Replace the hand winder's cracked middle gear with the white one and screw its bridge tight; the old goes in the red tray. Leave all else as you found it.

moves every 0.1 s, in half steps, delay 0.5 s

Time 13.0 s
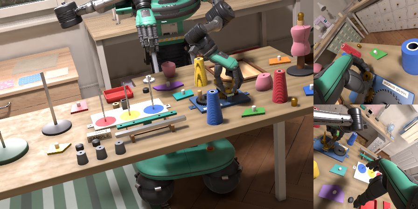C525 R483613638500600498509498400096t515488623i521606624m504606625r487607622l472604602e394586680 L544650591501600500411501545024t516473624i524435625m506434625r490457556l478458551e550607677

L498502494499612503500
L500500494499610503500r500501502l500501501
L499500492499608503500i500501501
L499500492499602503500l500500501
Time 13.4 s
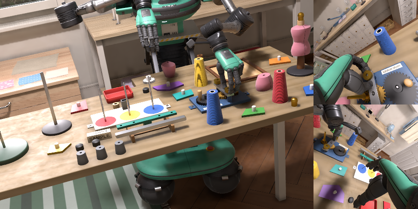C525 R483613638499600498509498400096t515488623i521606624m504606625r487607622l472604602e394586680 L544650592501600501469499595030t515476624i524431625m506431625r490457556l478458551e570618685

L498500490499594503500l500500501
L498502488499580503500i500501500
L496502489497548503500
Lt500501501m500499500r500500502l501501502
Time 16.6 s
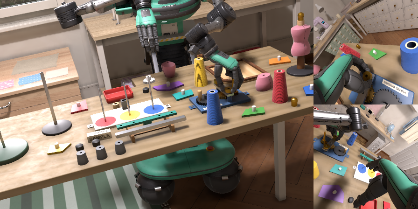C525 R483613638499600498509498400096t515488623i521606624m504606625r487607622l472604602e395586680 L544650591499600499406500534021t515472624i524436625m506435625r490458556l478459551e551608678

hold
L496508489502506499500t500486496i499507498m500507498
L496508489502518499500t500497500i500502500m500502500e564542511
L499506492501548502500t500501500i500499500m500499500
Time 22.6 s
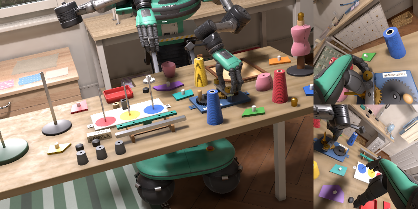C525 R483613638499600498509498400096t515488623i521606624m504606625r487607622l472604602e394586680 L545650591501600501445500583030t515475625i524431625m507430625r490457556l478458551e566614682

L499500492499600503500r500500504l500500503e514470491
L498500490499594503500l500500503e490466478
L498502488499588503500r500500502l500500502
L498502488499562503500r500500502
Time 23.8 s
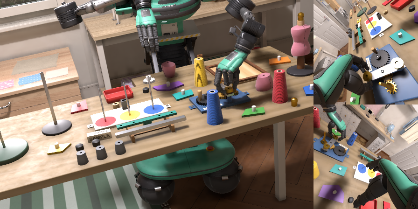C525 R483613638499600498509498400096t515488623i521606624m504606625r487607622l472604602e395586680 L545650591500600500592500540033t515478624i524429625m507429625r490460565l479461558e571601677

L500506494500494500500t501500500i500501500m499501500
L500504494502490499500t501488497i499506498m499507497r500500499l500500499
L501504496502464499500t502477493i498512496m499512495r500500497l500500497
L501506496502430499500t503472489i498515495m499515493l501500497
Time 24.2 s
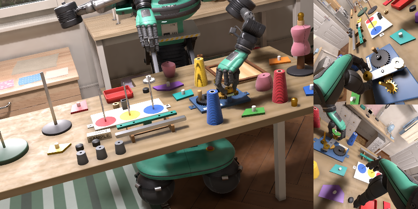C525 R483613638499600498509498400096t515488623i521606624m504606625r487607622l472604602e394586680 L545650591500600500591500541026t515474624i524434625m507433625r490460566l479461559e571601678

L501504497500408500500r500500497e574560562
L501504497500398500500t502474490i497516495m499516494r500500497l501499498
L501504496500394500500m500517493l500500498
L499504496500392500500t501477491i497515495m500516494r500500497l500500498
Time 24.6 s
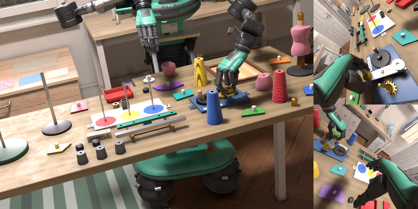C525 R483613638499600498509498400096t515488623i521606624m504606625r487607622l472604602e394586680 L545650591501600500588499548022t515472624i524435625m506434625r490459565l478461559e573603679

L501506496500392500500t501480493i498512496m500513495r500500497l500500498
L501506496500390500500t500485495i499510497m500511496l500499498
L502506495502390499500t500488497i499509498m500509497r500499497l500499498
L500506494502390499500t499490497i499508498m500508497l500499498e445484473
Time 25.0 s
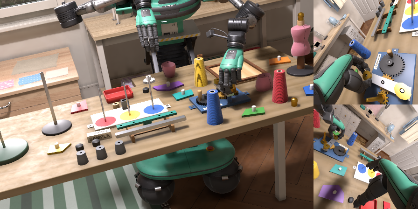C525 R483613638499600498509498400096t515488623i521606624m504606625r487607622l472604602e394586680 L544650591500600500539499592020t516469623i524435625m505434625r490460561l479460555e582613687

L500506494502394499500t499490497i498507498
L498508490503400501500t499490498i498506499m500507498r499499499l500499499
L497508486503412501500t499489497
L496508489502448499500t501483495i499507498m500508497r499498499
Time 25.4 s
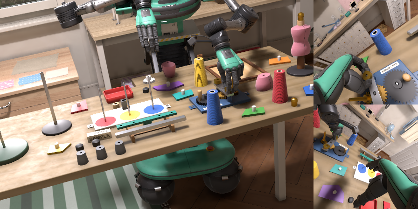C525 R483613638499600498509498400096t515488623i521606624m504606625r487607622l472604602e394586680 L544650591500600499461500592020t516470624i524435625m506434625r490460558l479460553e576616686

L495508491502482499500t502481495
Lt502483495
Lt502485496
Lt501489497i499505498m499506498
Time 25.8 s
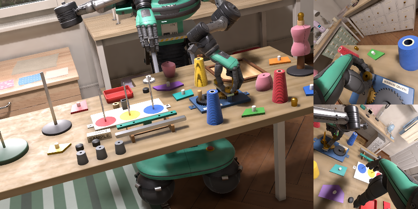C525 R483613638499600498509498400096t515488623i521606624m504606625r487607622l472604602e395586680 L544650590499600499408500540021t515473624i524437625m507436625r490458556l478458551e556608678

L497508491502506499500t500496499i500502499m500502499
L497508491502518499500t499500500i500499500m500499500
L498506494502552499500t499501500i500499500m500499500
L499506496500584500500t499502500i500498500m500498500e644576539
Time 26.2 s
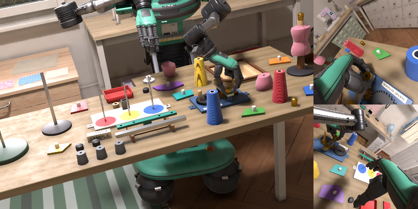C525 R483613638499600498509498400096t515488623i521606624m504606625r487607622l472604602e395586680 L544650591500600499403500525021t515472624i524437625m507435625r490457556l478458551e545601675

L502506499500602500500t499502500i500498500m500498500
L500504500500608500500t499503500i500496500m500496500
L497502499500610500500
L495502498500612500500t500501500
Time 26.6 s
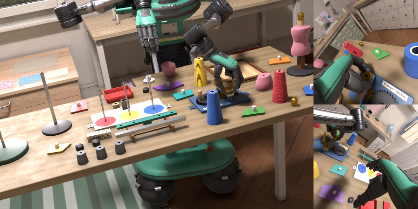C525 R483613638500600498509498400096t515488623i521606624m504606625r487607622l472604602e394586680 L544650591500600500406500535023t515473624i525435625m507434625r490457556l478458551e548603676

L496502495500610500500e587496540
L498502494499610503500i500499500r500501501l500500501
L500502494499608503500
L500502494499606503500r500501502
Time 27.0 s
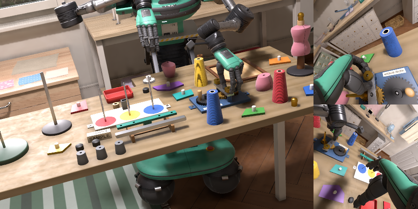C525 R483613638499600498509498400096t515488623i521606624m504606625r487607622l472604602e394586680 L545650591500600500454500589030t514476624i525432625m507431625r490457556l478458551e570614683

L499500492499600503500i499499500r500502503l501502503
L498502490499594503500r500501506l500501502
L498504488499574503500
L497504491498538501500r500500502l500500502
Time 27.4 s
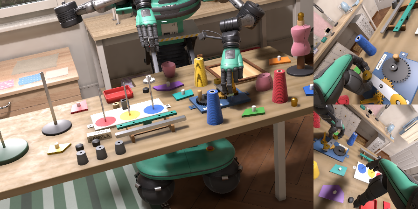C525 R483613638499600498509498400096t515488623i521606624m504606625r487607622l472604602e394586680 L545650592501600501542498591032t514477624i525430625m507429625r490458557l478458551e583612687

L499504492498510501500r500500502l500500503
Lt501501500r500500502
Ll501502503
Lr500500502l501501503
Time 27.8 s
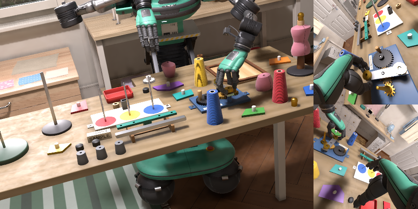C525 R483613638499600498509498400096t515488623i521606624m504606625r487607622l472604602e394586680 L545650591501600501587499550032t514477624i524429625m507429625r490459561l478459554e576606681

Lt500498500i500502500m500502500l501501503
Lt500496500i500505500m500505500
Lt500496500r500500501
L499504492502496499500t500496500i500505500m500505500
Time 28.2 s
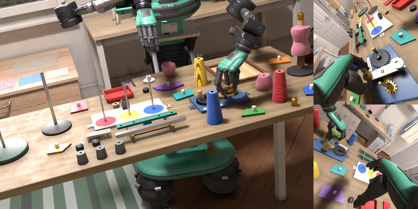C525 R483613638499600498509498400096t515488623i521606624m504606625r487607622l472604602e394586680 L545650591500600499591500541033t515477624i524429625m507429625r490459564l478459557e571602678

L499504492502494499500t500499500i500501500m500501500
L499506492500494500500t500494498i499503499m499504498r500500499l500500499
L500506494500488500500t501482495i499509497m499509496r500500497l501500497
L501504496500456500500t503472490i498514495m499514494
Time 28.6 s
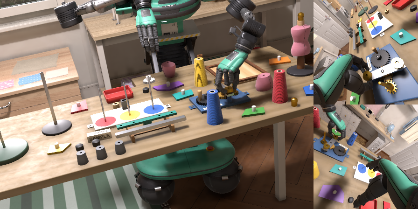C525 R483613638499600498509498400096t515488623i521606624m504606625r487607622l472604602e394586680 L545650591500600499591500542027t515474624i524433625m507432626r490459566l478461560e571602678

L499504496502420499500t503473490i498514495m499514494r500500497l501499497
L499504496500402500500t503473490i498515496m499516494r500500497l501500497e569560560
L499504496501396502500l501500498
L499504496501394502500t502474490r500500497l500500498
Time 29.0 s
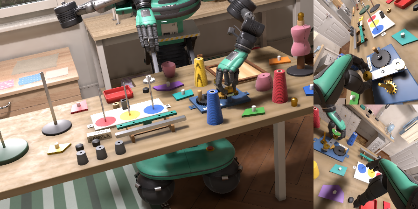C525 R483613638499600498509498400096t515488623i521606624m504606625r487607622l472604602e394586680 L545650591500600500589500545023t515472624i524434625m506434625r490459566l478461559e572602678

L499504496500392500500t502477492i498513496m500514495l500500498
L501504496502392499500t501482494i498510497m500511496r500499497l500500498
L500506494503390501500t500487496i498508498m500509497r500499497l500499498
L500506494502390499500t500490497i498506498m500507497l500499498
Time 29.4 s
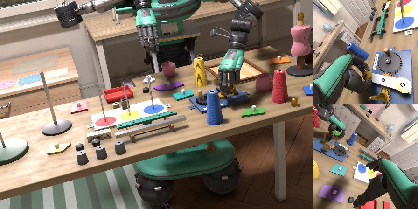C525 R483613638499600498509498400096t515488623i521606624m504606625r487607622l472604602e394586680 L544650591501600500550500587020t516470624i524435625m506434625r490460562l479460555e581611686

L500506494502390499500t499492498i499505498m500506498r500499498e443480472
L499508492502398499500t499494499i499504499m500505499l500499499
L498508488502406499500t499490497i499506498m500506498r500499499
L495508487500422500500t501481494i498508498m499508497
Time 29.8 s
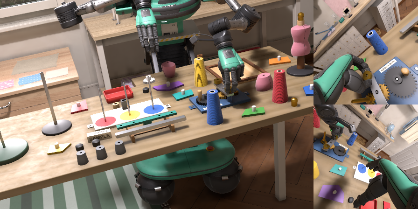C525 R483613638499600498509498400096t515488623i521606624m504606625r487607622l472604602e394586680 L544650591500600500473500596021t516470624i524435625m506434625r490459559l479460553e577616687

L493508488500458500500t502480494
L496508489t502479493i499508497m499510496r500499500
L498508488502498499500t502479493i499510497m500511496
hold
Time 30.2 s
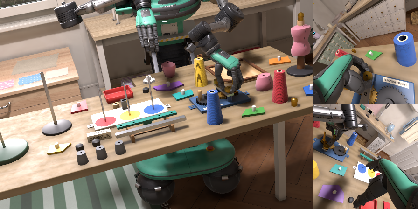C525 R483613638499600498509498400096t515488623i521606624m504606625r487607622l472604602e395586680 L544650591500600500413500550022t515473624i524436625m507435625r490458556l478459551e559611679

Lt502477492i498510497m500512496
L496508489501502502500t501484495i499507498m500508497
L496508489501508502500t500496499i500502499m500502499
L497506491500522500500t500501500i500499500m500499500
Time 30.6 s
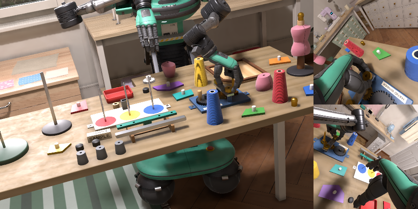C525 R483613638499600498509498400096t515488623i521606624m504606625r487607622l472604602e395586680 L544649591500600499403500525021t515471624i524436625m506435625r490457556l478459551e545601675

L500506494500558500500t500502500i500499500
L501506496502590499500t499502500i500498500m500498500e643576541
L500504500501604497500t499502500i500497500m500497500
L499502498500608500500t499502500i500497500
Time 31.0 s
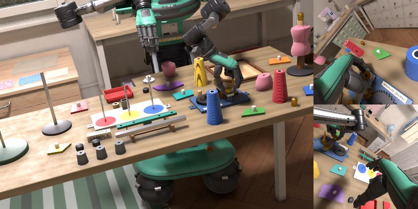C525 R483613638499600498509498400096t515488623i521606624m504606625r487607622l472604602e394586680 L544649591500600499403500525021t515471624i524436625m507435625r490457556l478459551e545601675

L497502497501610502500e619522552
L496502495498610501500t500501500
L496502495498610501500m500499500
L499502496501610502500r500501501l500500501
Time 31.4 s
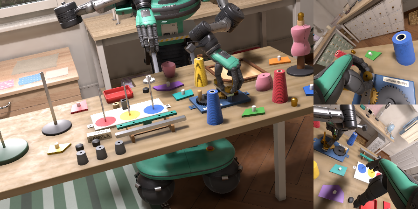C525 R483613638500600498509498400096t515488623i521606624m504606625r487607622l472604602e394586680 L545650591501600500426500567026t515475624i524434625m507433625r490457556l478459551e560611679

L500500494499608503500
L499502492499604503500
L498502490499598503500
L498502488499592503500
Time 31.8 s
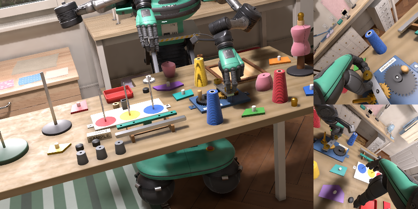C525 R483613638500600498509498400096t515488623i521606624m504606625r487607622l472604602e394586680 L544650591501600501497499600030t515476624i524431625m507430625r490457556l478459551e578615686

L498502488499568503500
L497502491499532503500
Li500499500r500502503l500500501
Lt500501500r500503504l501503503
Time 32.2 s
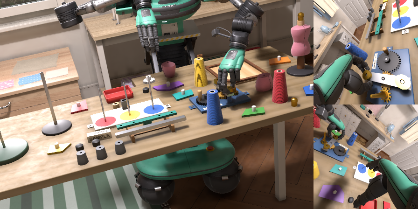C525 R483613638499600498509498400096t515488623i521606624m504606625r487607622l472604602e394586680 L545650591502600501568498573031t515476624i524431625m507430625r490458557l478459552e581611685

Lr500501506l500501503
Li499499500
Lt500497500i499503500m500503500r500499505l501500505
Lt500496500i500504500m500505500
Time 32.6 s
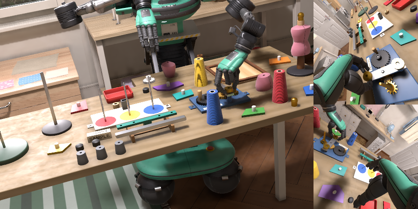C525 R483613638499600498509498400096t515488623i521606624m504606625r487607622l472604602e395586680 L545650591500600500591500541031t515476624i524431625m507430625r490459558l478459552e571602678

L499504492500498500500m500505500
L499504492500496500500t500497500i500503500
L500504494500494500500t501496499m500503499
L500506494502494499500t501484496i499507498m499508497r500500497l500500498
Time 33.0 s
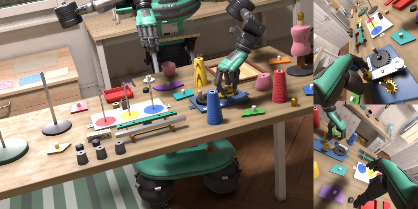C525 R483613638499600498509498400096t515488623i521606624m504606625r487607622l472604602e394586680 L545650591500600500591500541032t515477624i524430625m507430625r490460563l478460555e571602678

L500506494502484499500t503474491i498513496m499514494
L499504496502448499500t503473490i498514495m499515493l500500497
L499504496500414500500t503472489i498515495m499516493r500500497
L499504498500400500500l501499498e566556559
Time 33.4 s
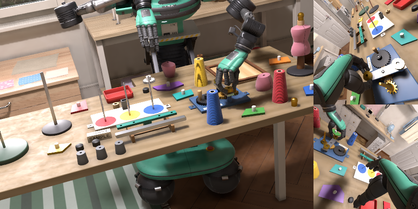C525 R483613638499600498509498400096t515488623i521606624m504606625r487607622l472604602e394586680 L545650591500600500590500543025t515473624i524434625m507433626r490460566l479461559e572602678

L499504496501396502500r499500497l501499498
L499504496501394502500t502475491i498514496m500516494r499500497l500499498
L499504496500392500500t501477492i498512497m500514495l500500498
L498504494502392499500t501480494i498511497m500513496r500499497l500500498
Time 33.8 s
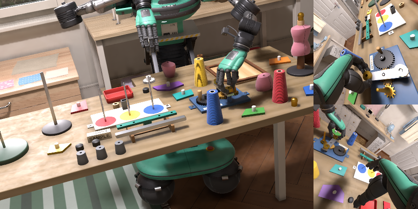C525 R483613638500600498509498400096t515488623i521606624m504606625r487607622l472604602e394586680 L545650591501600500575499566020t516470623i524435625m506434625r491460563l479461557e577607681

L500506494503390501500t500483495i498509497m500511496l500499498
L500506494502390499500t500487496i498507498m500509497r500499498l500499498
L497506492502392499500t500489497i498505498m500507497r500499498e441478473
L497508492502400499500t500490498i499504499m499506498l500499499e438464471
